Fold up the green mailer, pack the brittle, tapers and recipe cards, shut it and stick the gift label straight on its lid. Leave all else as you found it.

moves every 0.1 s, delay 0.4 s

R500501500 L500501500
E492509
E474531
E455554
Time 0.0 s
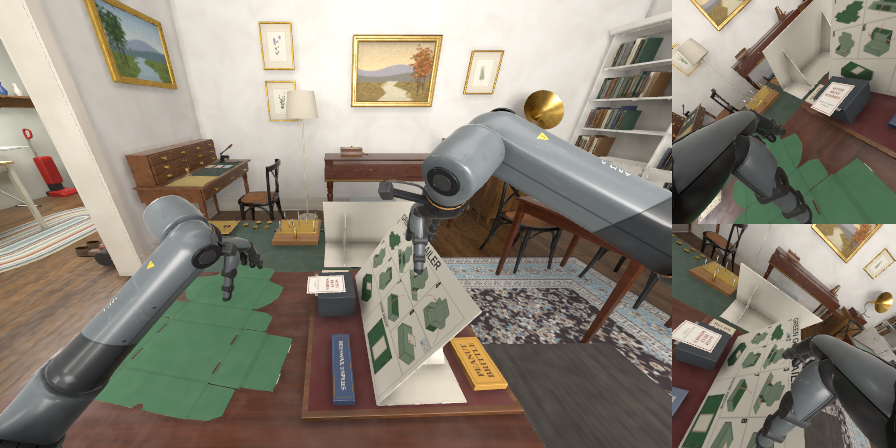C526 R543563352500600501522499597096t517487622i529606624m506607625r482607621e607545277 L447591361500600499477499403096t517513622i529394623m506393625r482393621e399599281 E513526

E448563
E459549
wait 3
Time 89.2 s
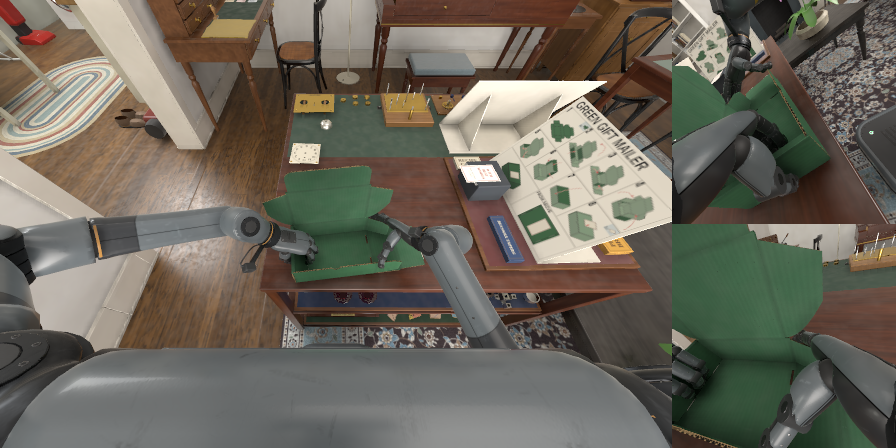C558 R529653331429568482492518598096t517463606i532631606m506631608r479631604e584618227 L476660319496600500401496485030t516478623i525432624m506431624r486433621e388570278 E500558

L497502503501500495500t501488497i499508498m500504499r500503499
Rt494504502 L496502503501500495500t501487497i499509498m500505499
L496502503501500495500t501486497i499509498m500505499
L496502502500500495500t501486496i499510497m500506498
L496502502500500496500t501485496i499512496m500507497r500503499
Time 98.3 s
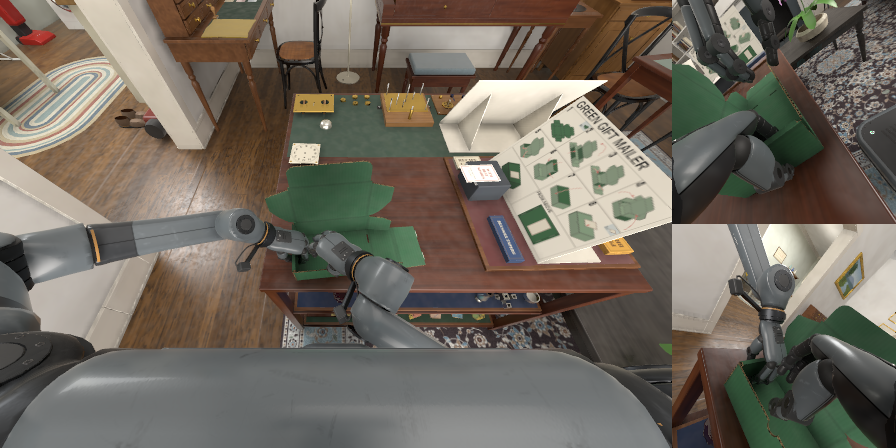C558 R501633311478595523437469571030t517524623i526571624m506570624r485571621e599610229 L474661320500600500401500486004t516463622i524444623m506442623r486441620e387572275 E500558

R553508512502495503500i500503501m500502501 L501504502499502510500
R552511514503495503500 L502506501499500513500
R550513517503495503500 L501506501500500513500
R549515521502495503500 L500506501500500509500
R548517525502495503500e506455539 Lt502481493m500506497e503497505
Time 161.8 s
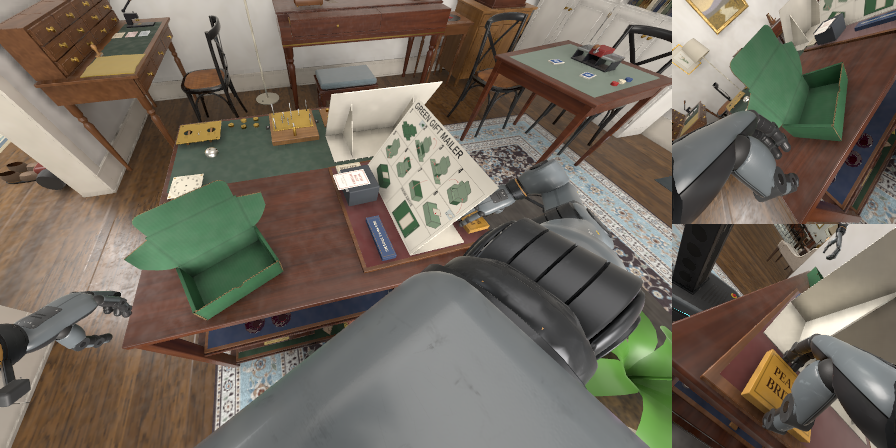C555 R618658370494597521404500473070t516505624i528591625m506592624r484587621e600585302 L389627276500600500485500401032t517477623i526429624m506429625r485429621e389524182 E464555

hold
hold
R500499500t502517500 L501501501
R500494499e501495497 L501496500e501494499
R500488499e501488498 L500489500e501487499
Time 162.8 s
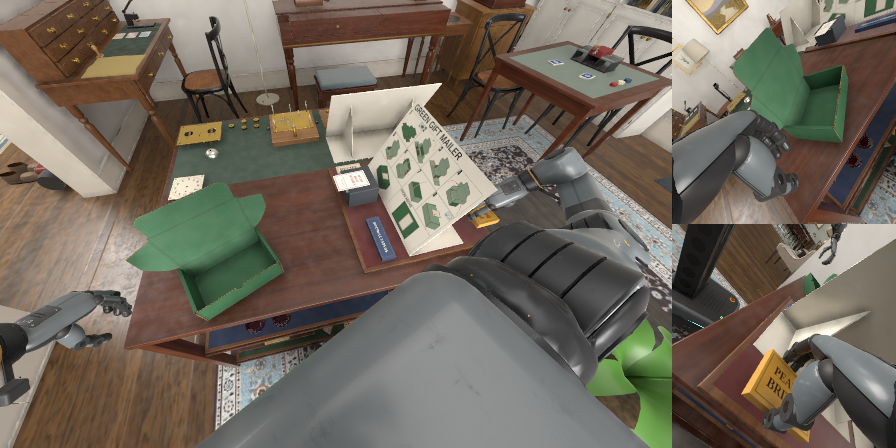C555 R619648368494597521404500473070t517505624i528591625m506592624r484586621e604583297 L389627276500600500485500401032t517477623i526429624m506429625r485429621e389524182 E464555

R500481500e501478500 L500481500e501478499
R500481500e501478500 L499482500e501479499
R501480500e501478499 L500482501e501479499
R500480500e501479499 L500481500e501479499
R500481499e501479499 L501481500e501479498
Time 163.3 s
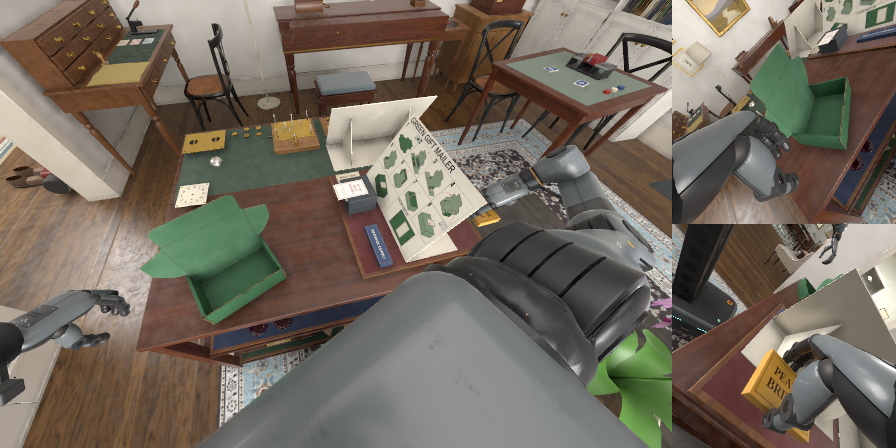C555 R619647369494597522404500473070t517505624i528591625m506592624r484586621e605582296 L389625276500600500485500401032t517477623i526429624m506429625r485429621e389524181 E464555

R500480500e501478500 L501481500e501479499
R500480500e501478500 L500482500e501479499
R500480500e501478500 L500482501e501479499
R500480500e501477499 L500481501e501479499
R500482500e500478500 L500483500e500479500
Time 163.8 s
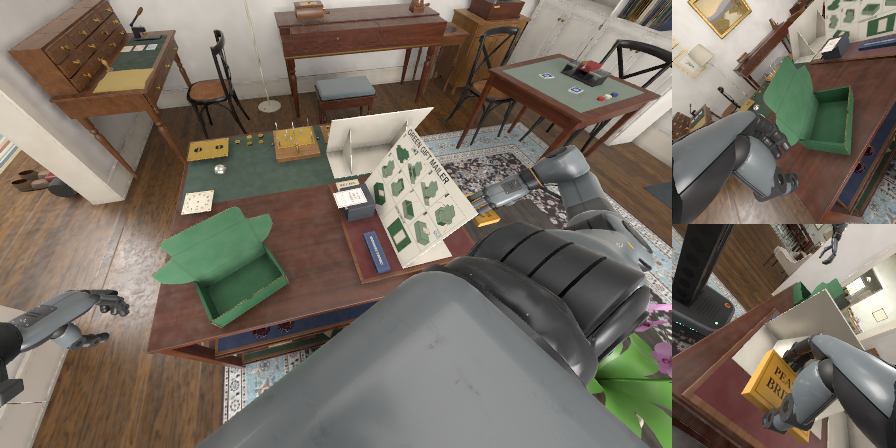C555 R619647368494597522404500473070t517505624i528591625m506592624r484586621e605582296 L389625276500600500485500401032t517477623i526429624m506429625r485429621e390524181 E464555

R500488500e499481502 L501489499e499481502
R500495500e499489501 L501496500
hold
hold
L501501500
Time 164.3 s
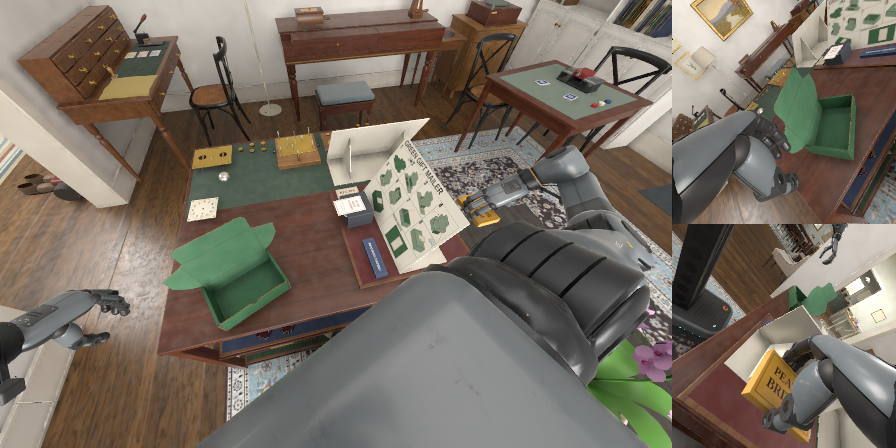C555 R619648368494597522404500473070t517505624i528591625m506592624r484586621e604582296 L389626276500600500485500401032t517477623i526429624m506429625r485429621e389523182 E464555

hold
hold
hold
R500500500e506492499
Re508487499
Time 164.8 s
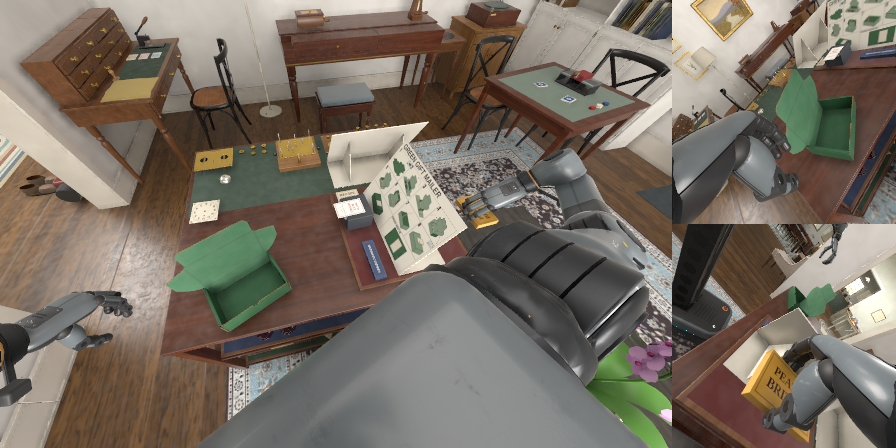C555 R619649368494597522404500473070t517505624i528591625m506592624r484586621e604583296 L389627276500600500485500401032t517477623i526429624m506429625r485429621e389524182 E464555

R501500500e507487499
Re506487500
R501495498500501500500
R503479495500504500500e515480483
R505463492500508500500
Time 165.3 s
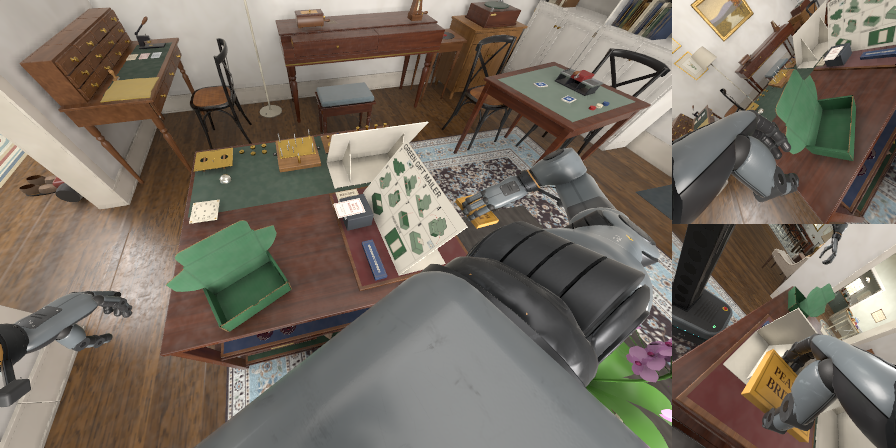C555 R619649368494597522404500473070t517505624i528591625m506592624r484586621e606580296 L389627275500600500485500401032t517477623i526429624m506429625r485429621e389524182 E464555

R502456489500509500500
R495457489501509501500
R483462490501508502500
R471469491500508504500
R462479492500509506500
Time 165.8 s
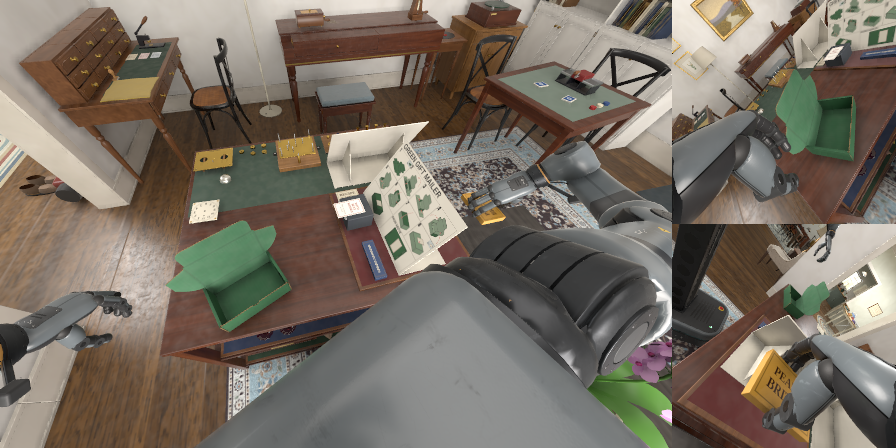C555 R620638366496598522402501481070t517505624i528591625m506592624r484586621e614568286 L389627275500600500485500401032t517477623i526429624m506429625r485429621e389524182 E464555

R456488494501509508500
R452496496501508509500
R450502497500508509500
R450507498500508508500
R450510499500508508500
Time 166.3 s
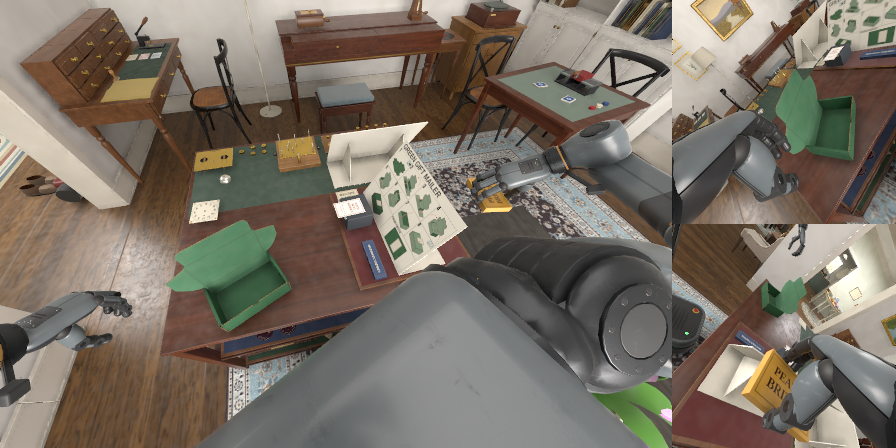C555 R606621361494597524400495497070t517505624i528591625m506592624r484586621e618562269 L389627276500600500485500401032t517477623i526429624m506429625r485429621e389524182 E464555

R449512500500509508500
R449514500500509508500
R449515499500508509500
R449516499500508509500
R448516498499508508500
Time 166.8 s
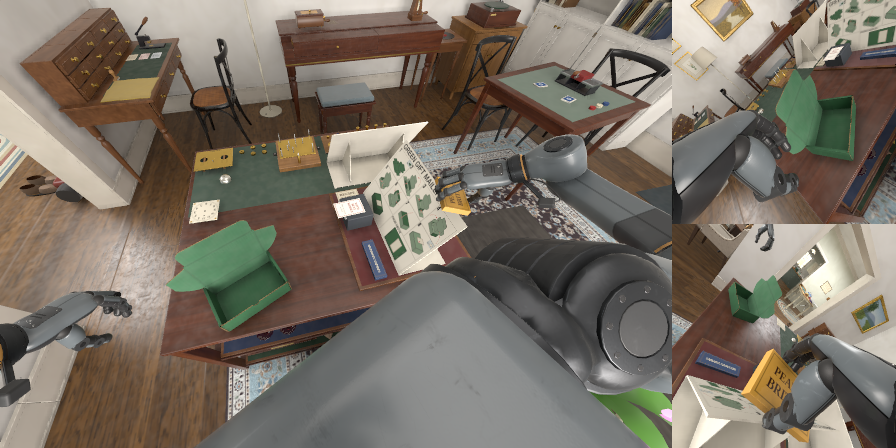C555 R579622359484595525403480514070t517505624i528591625m506592624r484586621e617568263 L389627276500600500485500401032t517477623i526429624m506429625r485429621e389524182 E464555

R448517497499508508500
R449518495499508508500
R448518493498508507500
R448518491498507504500
R451517491498507501500
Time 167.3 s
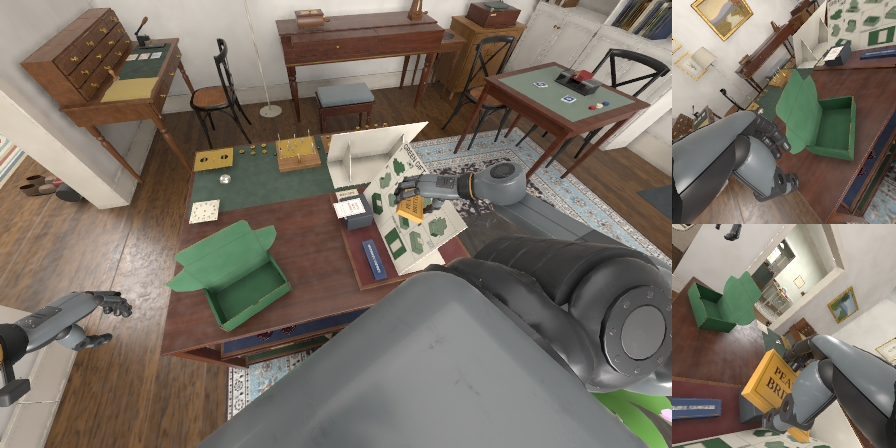C555 R550630359474593527410466529070t517505624i528591625m506592624r484586621e614577262 L389627276500600500485500401032t517477623i526429624m506429625r485429621e389524182 E464555

R461514493498506499500
R470512494498504497500
R473511494498503497500
R471510493498503497500
R472509493498503497500e482448575
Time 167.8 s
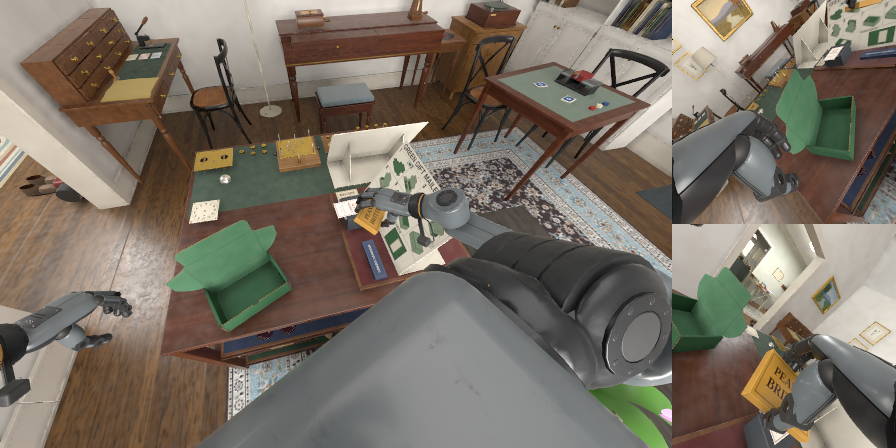C555 R526638355470592527418461543070t517505624i528591625m506592624r484586621e613580268 L389627276500600500485500401032t517477623i526429624m506429625r485429621e389524182 E464555

R475510496498505496500e478473553
R475511495498505495500e480498534
R469512491498506494500i500491501r499500500e482520523
R459515487497507494500
R453518484497507493500
